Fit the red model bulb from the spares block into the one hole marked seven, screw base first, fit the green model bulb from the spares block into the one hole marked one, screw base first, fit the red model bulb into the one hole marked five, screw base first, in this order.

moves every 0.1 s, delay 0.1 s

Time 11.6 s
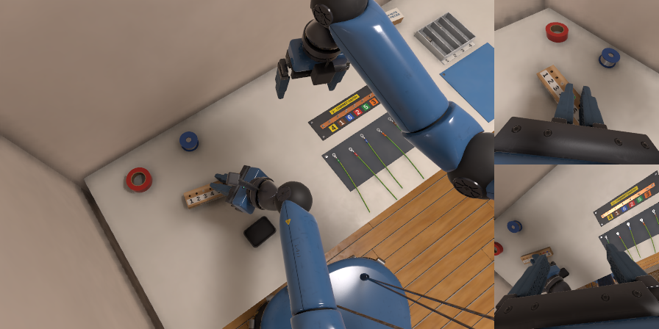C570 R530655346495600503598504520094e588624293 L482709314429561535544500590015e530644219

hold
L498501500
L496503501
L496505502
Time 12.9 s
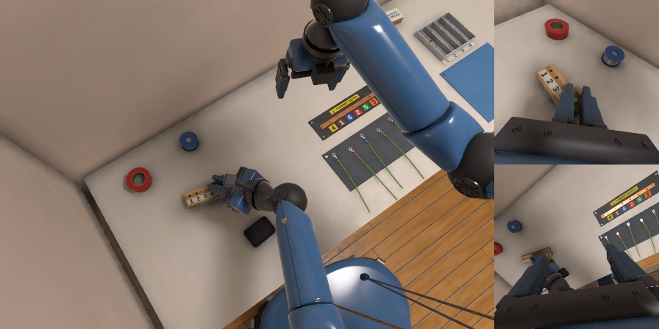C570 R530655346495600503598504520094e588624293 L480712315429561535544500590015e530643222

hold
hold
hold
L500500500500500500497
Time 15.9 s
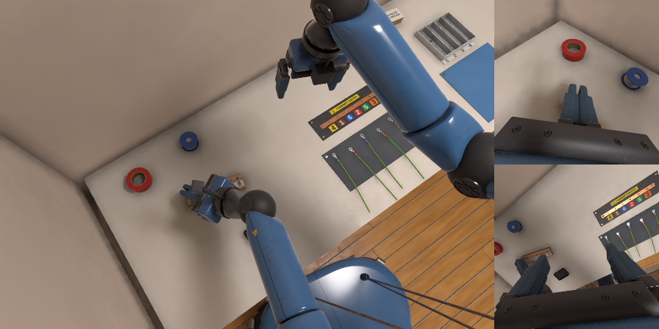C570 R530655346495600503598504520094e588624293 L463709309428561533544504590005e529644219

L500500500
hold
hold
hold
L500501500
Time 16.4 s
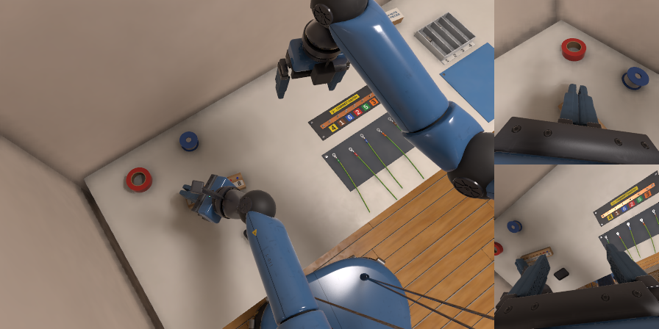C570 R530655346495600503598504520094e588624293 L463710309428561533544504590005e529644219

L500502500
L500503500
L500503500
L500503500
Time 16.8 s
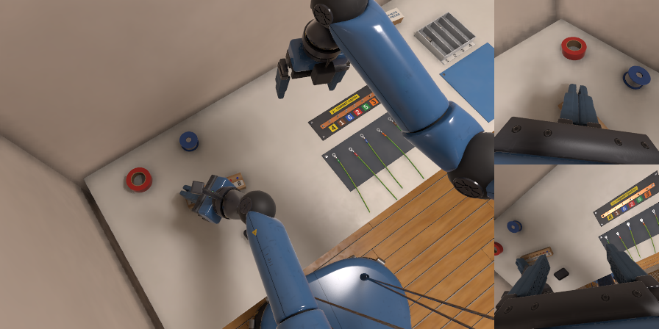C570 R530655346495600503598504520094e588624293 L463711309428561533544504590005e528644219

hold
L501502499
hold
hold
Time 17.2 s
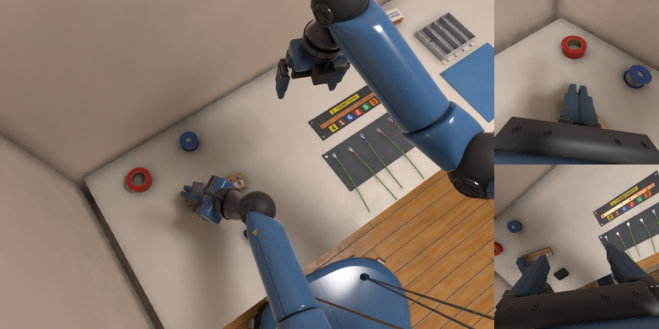C570 R530655346495600503598504520094e588624293 L463712309428561533544504590005e528644220

hold
L500501500
L500503500500500500510
hold
hold
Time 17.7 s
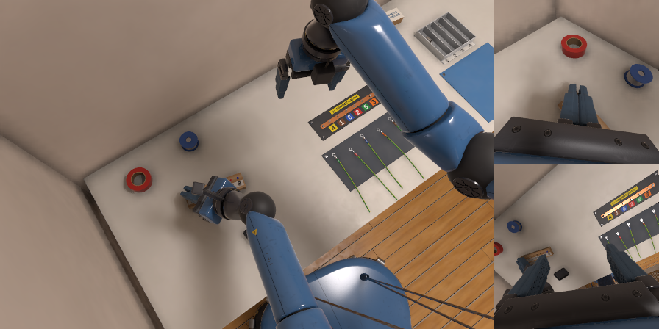C570 R530655346495600503598504520094e588624293 L463712309428561533544504590005e528644220

hold
hold
hold
L500495499
L502491500
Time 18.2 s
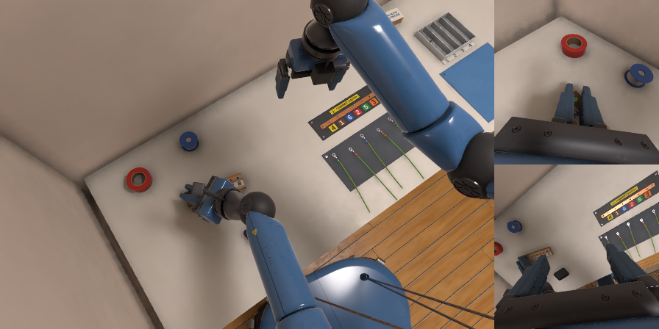C570 R530655346495600503598504520094e588624293 L463713309428561533544504590015e528644220

L508488502
L517488506501500500500
L527493510
L534499512501500499500
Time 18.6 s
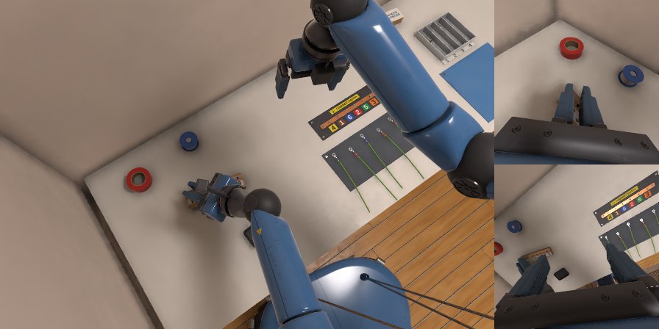C570 R530655346495600503598504520094e588624293 L467708310428561533544503590015e529644218

L537502512502500499500
L535502512
L529502510501500499500
L522501508
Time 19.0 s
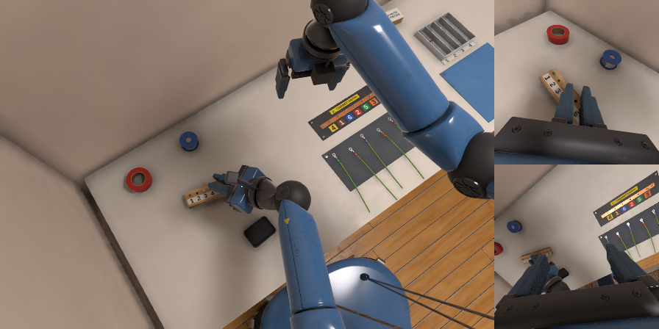C570 R530655346495600503598504520094e588624293 L482708315428560534544501590015e530644220

L515501505
L509500503
L504500501
hold
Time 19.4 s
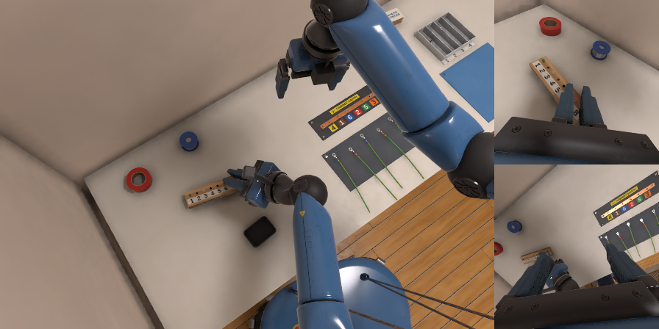C570 R530655346495600503598504520094e588624293 L490709317429561535544501590015e531643222

hold
L499502501
L497504502
L497506502
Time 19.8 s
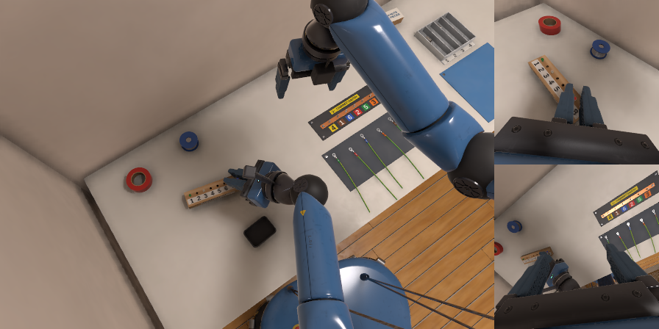C570 R530655346495600503598504520094e588624293 L490709318429561535544500590015e531643223

L497506501
L498506501
L500505501
hold
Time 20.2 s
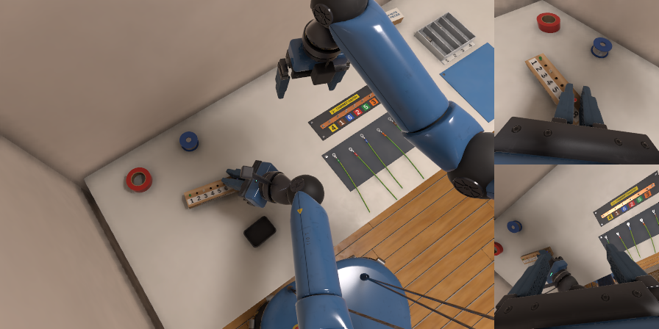C570 R530655346495600503598504520094e588624293 L489712318429561535544501590015e531643225

hold
L500499499501500500491
L500500499
hold
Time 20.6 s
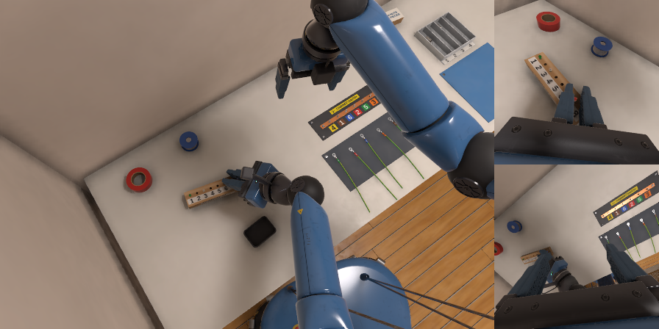C570 R530655346495600503598504520094e588624293 L489712318429561535544500590015e531643225

hold
hold
hold
hold
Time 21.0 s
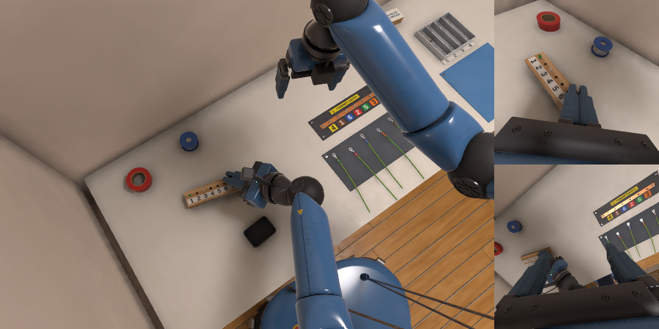C570 R530655346495600503598504520094e588624293 L489713318429561535544500590005e531643225

L500499500500500500497
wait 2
L500500500500500500507
hold
L500499500499500500500
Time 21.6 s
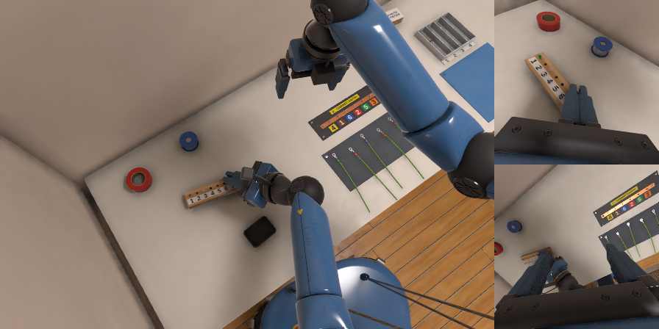C570 R530655346495600503598504520094e588624293 L489712318429561535544500590004e531643225

L500498500498500501500
L500496500498500501500
L500495500
L500494500
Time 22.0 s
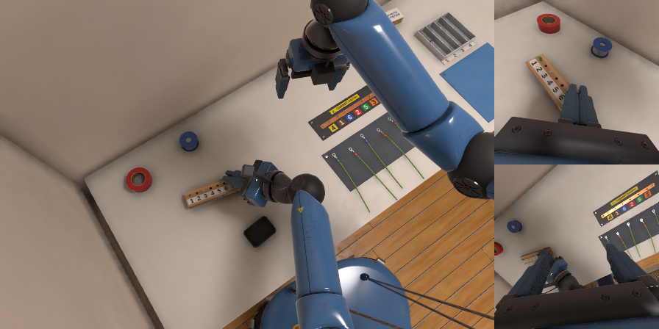C570 R530655346495600503598504520094e588624293 L489711318428561534544502590005e531643226

L500493500
L500495499
L500498499
hold
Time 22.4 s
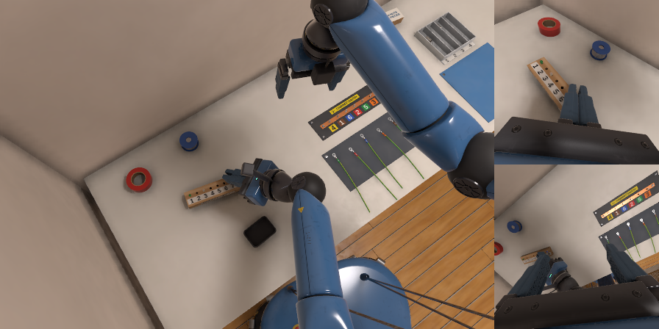C570 R530655346495600503598504520094e588624293 L489709318428561534544502590005e531643224

hold
L499495500
L496491499
L488492495500500500506
L481495492
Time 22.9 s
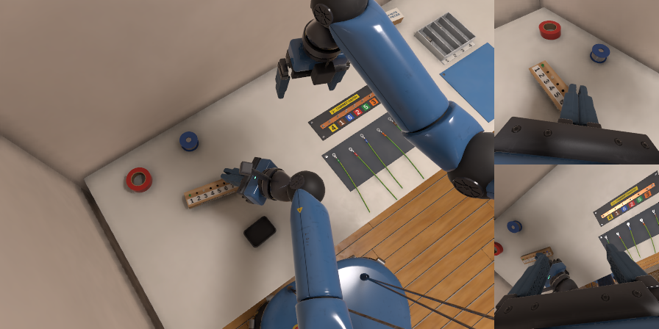C570 R530655346495600503598504520094e588624293 L487707318428561534544502590005e531643223

L482502492
L488508495
L494509497
L498506499
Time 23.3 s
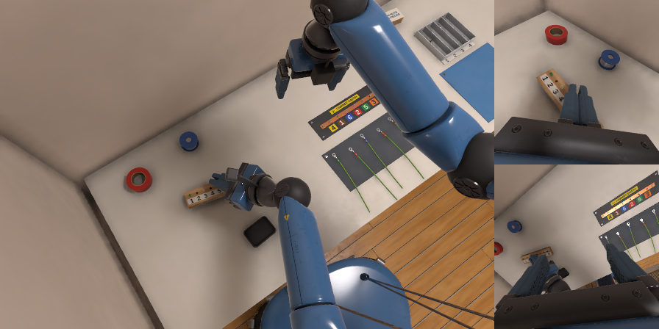C570 R530655346495600503598504520094e588624293 L480708315428561534544502590005e530644221

hold
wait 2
L500500500
hold
L500501500
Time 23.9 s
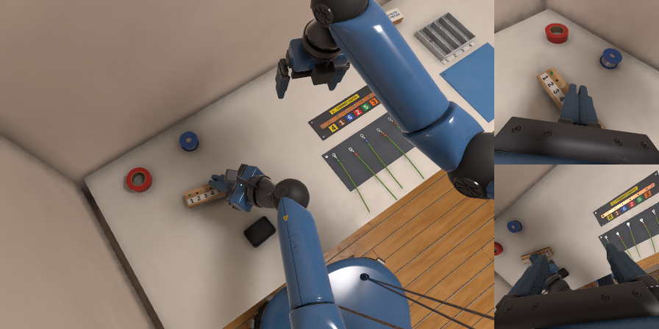C570 R530655346495600503598504520094e588624293 L480710315428561534544502590005e530643222

L501502500
L501503500
L500503500
L500502500
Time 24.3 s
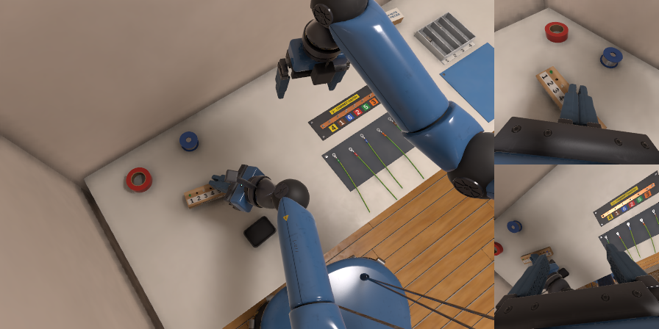C570 R530655346495600503598504520094e588624293 L480711315428561534544502590005e530643222

L500502500
hold
hold
hold
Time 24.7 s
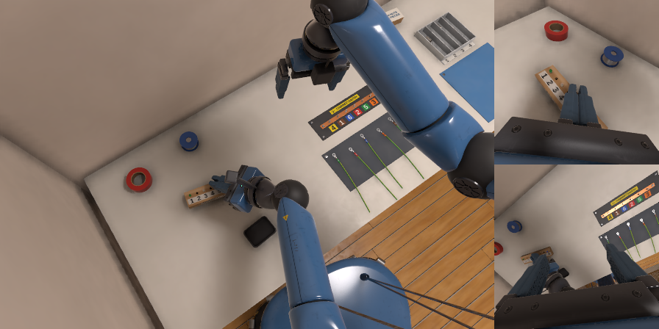C570 R530655346495600503598504520094e588624293 L480712315428561534544502590005e530643223

L500502500
L500503500500500500510
hold
hold
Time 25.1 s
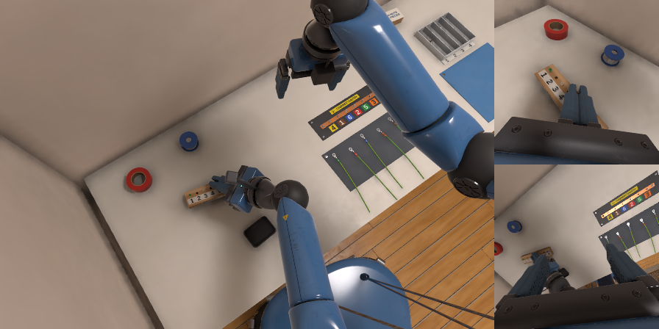C570 R530655346495600503598504520094e588624293 L480712315428561534544502590005e530643223

L500500499
hold
hold
hold
L500495500
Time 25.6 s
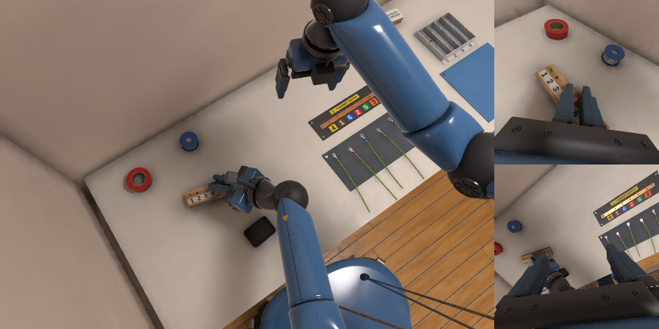C570 R530655346495600503598504520094e588624293 L480712315428561534544502590015e530643223

L500490500
L501483498
L502477496500500500524
L506473488
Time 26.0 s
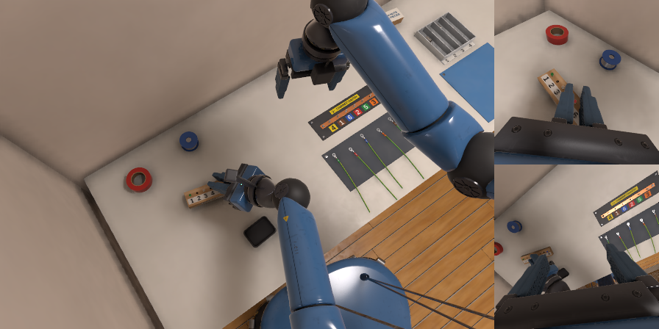C570 R530655346495600503598504520094e588624293 L481707315428561534544502590015e530644221

L510471479500500500540
L512471472500500500540
L513471470500500501540
L513474471500500501540
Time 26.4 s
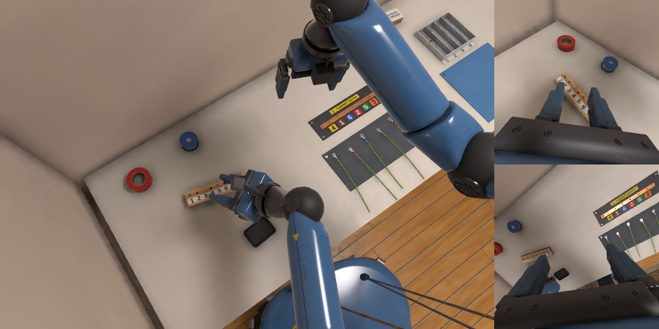C570 R530655346495600503598504520094e588624293 L485694305429561534544502590048e531644208

L511477475500500500539
L507483482
L505490489
L502496495
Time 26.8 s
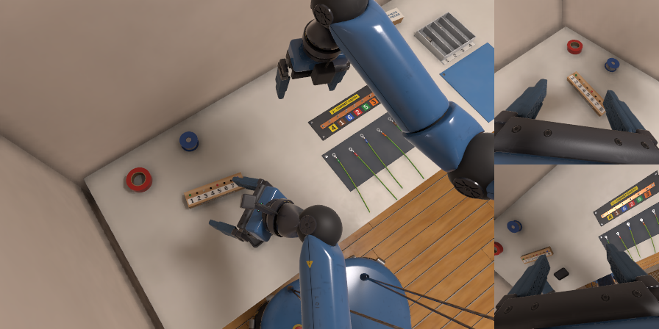C570 R530655346495600503598504520094e588624293 L489685295429561534545502589094e531643196

hold
hold
hold
hold
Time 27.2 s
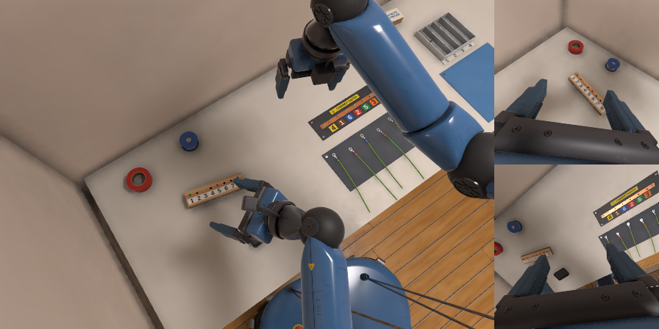C570 R530655346495600503598504520094e588624293 L489685295428561534544502590094e531643195

hold
hold
hold
hold
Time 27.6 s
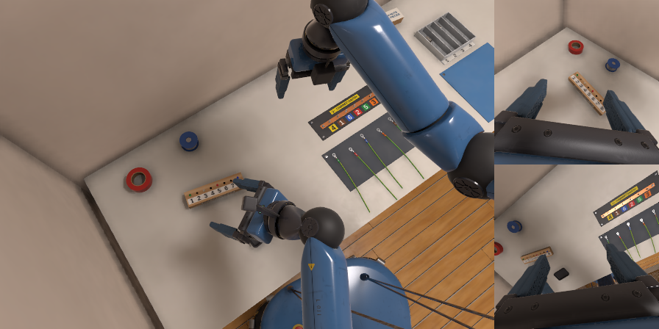C570 R530655346495600503598504520094e588624293 L489685295428561534544502590094e531643195

hold
hold
hold
hold
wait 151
done
